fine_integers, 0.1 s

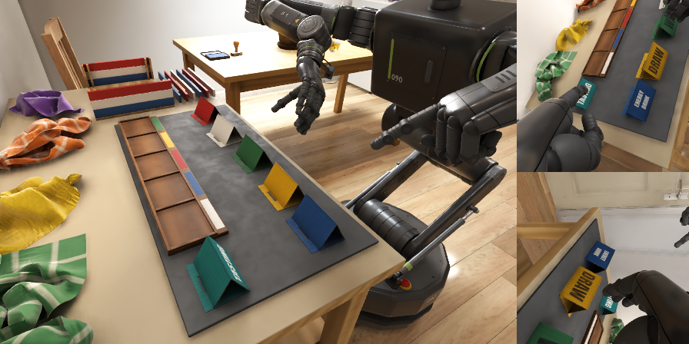R 465 -43 861, 72 -1 -70, 0 100 -1, 96, tips 15 -12 123, 21 104 125, 4 106 125, -13 107 122, -28 103 103. L 466 327 949, -7 6 -100, -76 64 9, 0, tips 26 -83 87, 27 -144 97, 5 -40 64, -10 -38 58, -21 -38 54. Base. Camera 844 482 1162, -41 -71 -58, -88 48 2
46452,-4298,86058,-60,23441,-141,9600,1483,-1196,12269,2113,10418,12475,391,10600,12532,-1252,10692,12202,-2774,10277,10311,46567,32710,94852,13046,-28166,-1285,0,2622,-8348,8699,2695,-14369,9683,539,-4026,6422,-988,-3792,5829,-2124,-3789,5419,0,0,0

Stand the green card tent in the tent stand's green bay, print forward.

46344,-4244,86141,-74,23434,-148,9600,1491,-1121,12351,2110,10570,12436,398,10557,12520,-1246,10688,12206,-2797,10403,10215,46452,32776,94897,13063,-28164,-1259,0,2653,-8325,8698,2702,-14365,9688,541,-4033,6423,-1024,-3720,5906,-2094,-3795,5410,2370,-2680,-10
